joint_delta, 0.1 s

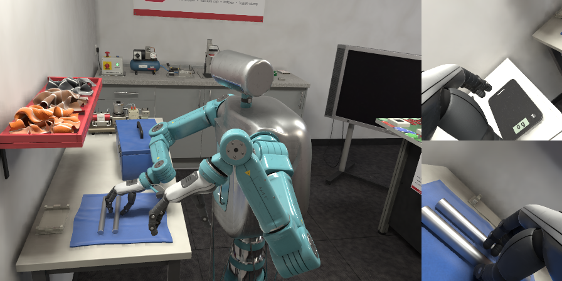R joints 68 20 -93 110 2 -91 93, 504 -24 28, 35 -1 -94, 94 -1 35, 25, tips 15 26 125, 21 67 125, 4 66 126. L joints 13 67 48 125 82 -113 19, 340 455 287, 0 0 -100, -100 0 0, 96, tips 15 12 123, 21 -106 124, 4 -106 125. Torso joints 305. Base. Camera 441 1133 768, -21 -90 -37, -98 20 6

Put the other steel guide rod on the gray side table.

R488499454510397480542499t500501499i500501500m500501500 L501502499503502500504500 B500500500
